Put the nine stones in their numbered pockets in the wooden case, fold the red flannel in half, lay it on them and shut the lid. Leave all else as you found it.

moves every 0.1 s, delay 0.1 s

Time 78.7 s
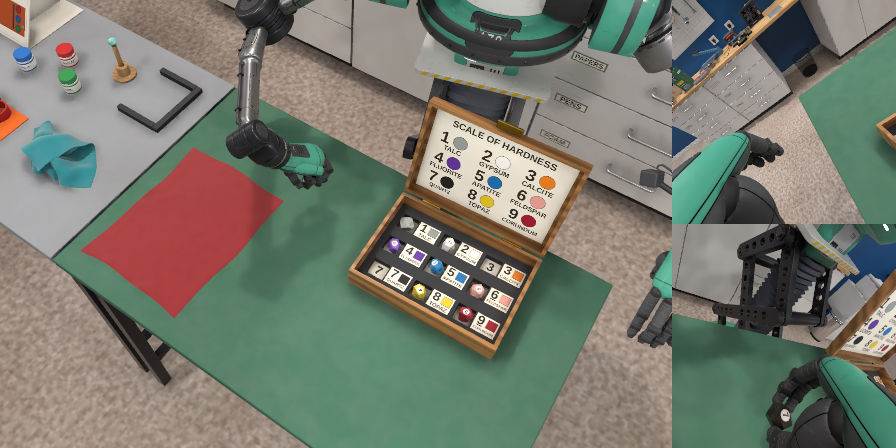C557 R480763447503600500593497537021t515529624i524565625m506564625r490542556l478542551e456714518 L615724359500600500549500587096t515512623i521394624m504394625r487393622l472396602e670716440

R534492456499497500500e511504452
R535492456e516506453
R536494456499498501500e519505453
R536495457e518499453
R536497456e521496455
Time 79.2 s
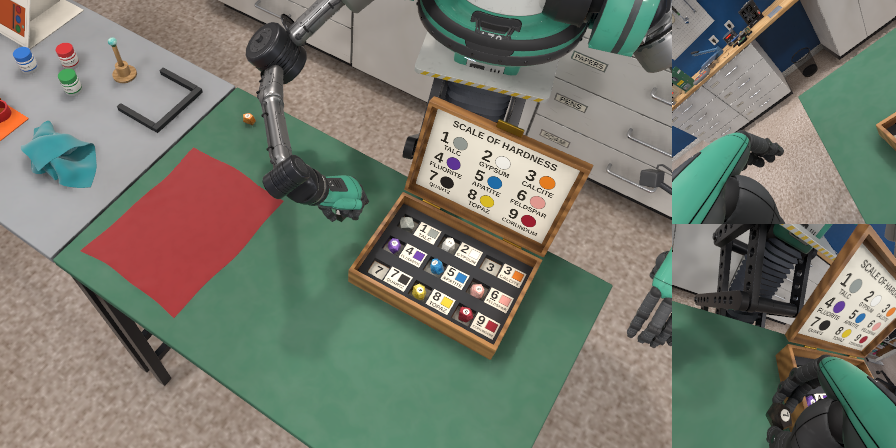C557 R498760424503600501591497541021t515529624i524565625m506564625r490542556l478542551e463718494 L615724359500600500549500587096t515512623i521394624m504394625r487393622l472396602e670716440

R536500457499500501500
R534504459499501502500
R527510468
R518513478498501501500
R509509489
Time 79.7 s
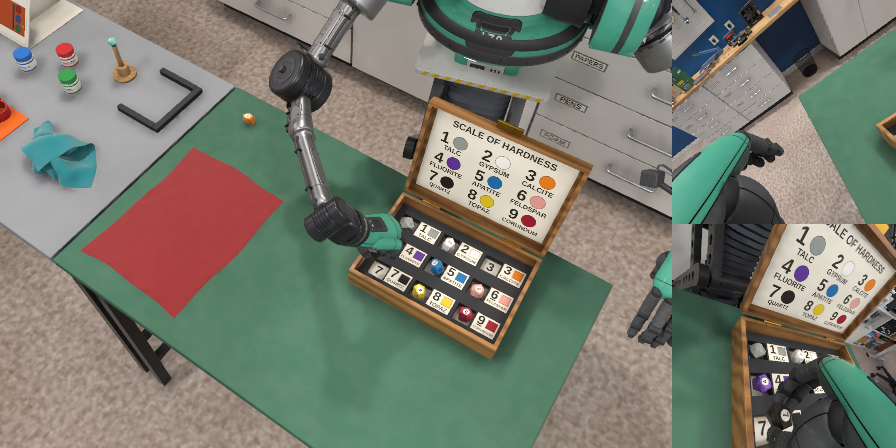C557 R513762404500600501592499540021t515529624i524565625m506564625r490542556l478542551e476716472 L615724359500600500549500587096t515512623i521394624m504394625r487393622l472396602e670715440

hold
hold
R499500501
R500500501500500500500
R499505501
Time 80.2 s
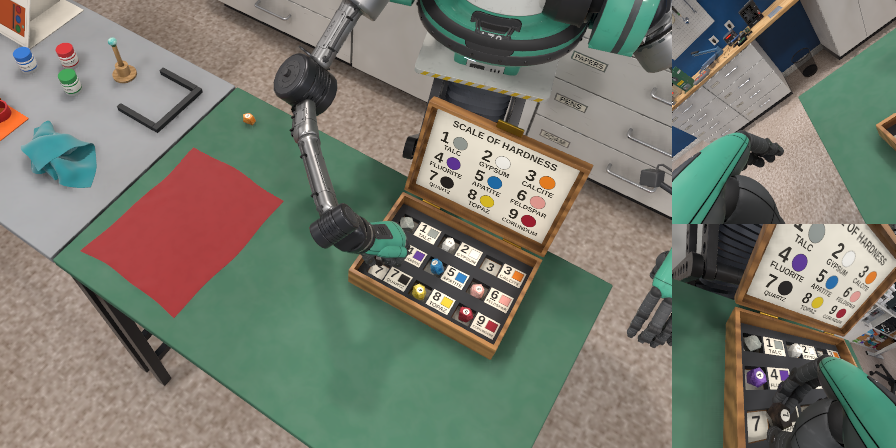C557 R515764403500600499592500540021t515529624i524565625m506564625r490542556l478542551e479716470 L615724359500600500549500587096t515512623i521394624m504394625r487393622l472396602e670716440

R497511501
R496517501
R498518501
R499515501
R500510500
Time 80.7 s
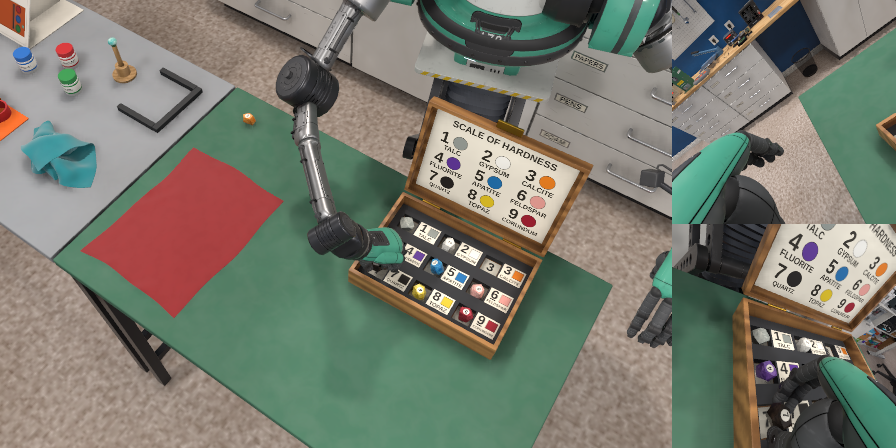C557 R514770403500600500592500540021t515529624i524565625m506564625r490542556l478542551e479718471 L615724359500600500549500587096t515512623i521394624m504394625r487393622l472396602e670716440

R500505500
hold
hold
Rt501513497m500494498r500501500
Rt500506499i499497499m500497499
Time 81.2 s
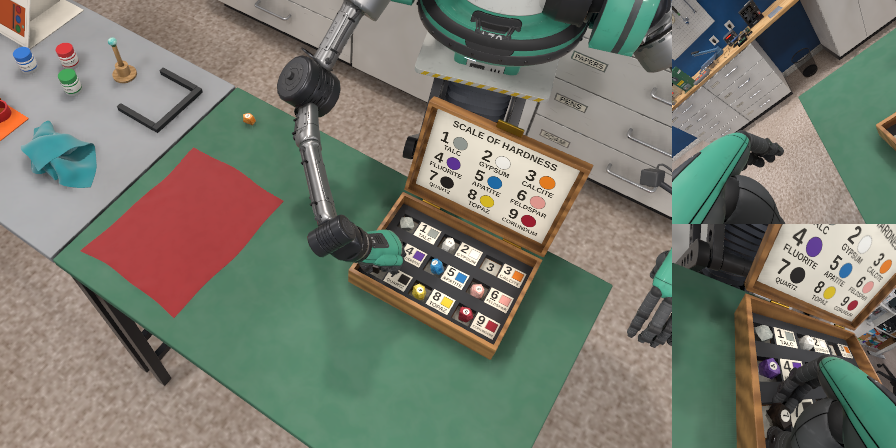C557 R514772403500600500592500540021t515529624i524565625m506564625r490542556l478542551e480718471 L615724359500600500549500587096t515512623i521394624m504394625r487393622l472396602e670716440

R500501500t501500500i500501500m500501500r500499500
Rt500499500r500499500
Rt500498500i500502500m500502500
Rt500497500i500503500m500502500
Rt500495500i500505500m500504500
